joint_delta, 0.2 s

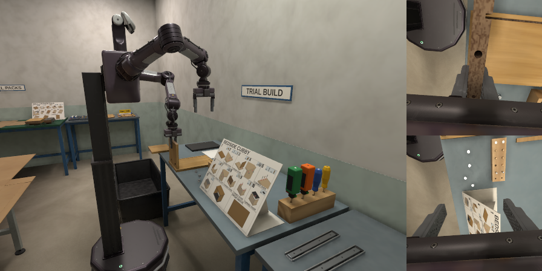R joints 129 57 -126 111 -80 18 50, 443 -290 413, 0 0 -100, 100 0 0, 90. L joints 84 -4 -125 93 -56 -8 97, 326 -48 147, 0 0 -100, 100 0 0, 16. Torso joints 931. Base. Camera -36 -1351 556, 40 89 -24, 91 -41 0

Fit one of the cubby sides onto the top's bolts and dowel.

R503501501502497502501500 L501504501507498496502520 T499 B500500500
